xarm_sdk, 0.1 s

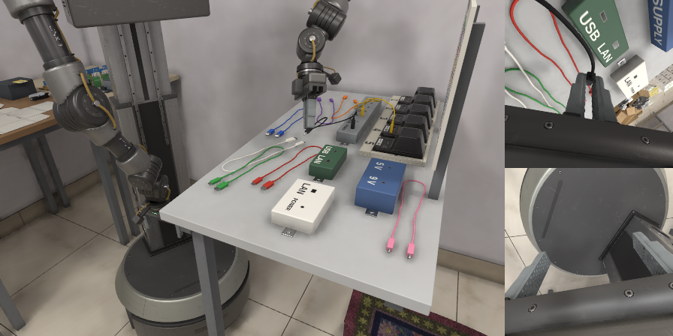R 130 -71 506, -20 6 -98, -76 -64 11, 110. L 441 290 905, 41 -31 -86, 84 -24 48, 10. Base. Camera 1084 -253 1239, -76 43 -48, 51 86 -4
right.set_servo_cartesian([130.1, -70.8, 505.7, 173.5, 10.1, -51.0])
right.set_gripper_position(850)
left.set_servo_cartesian([440.6, 289.9, 904.9, 150.7, 9.4, 69.2])
left.set_gripper_position(76)
base.move(0.0, 0.0, 0.0)

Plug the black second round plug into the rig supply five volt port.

right.set_servo_cartesian([130.1, -70.7, 505.8, 173.5, 10.1, -51.0])
left.set_servo_cartesian([490.0, 295.0, 925.7, 149.9, 0.0, 64.6])
left.set_gripper_position(2)
